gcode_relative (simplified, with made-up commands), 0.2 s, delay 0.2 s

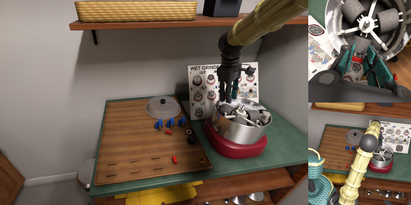R 752 -236 210, 0 -21 -98, -69 71 -16, 28. Base. Head 8 34. Camera 139 11 566, 82 11 -56, 14 -99 0

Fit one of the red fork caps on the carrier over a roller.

G91 G1 X0.5 Y-0.2 Z-0.4 A0.0 B0.0 C0.0 S0.3
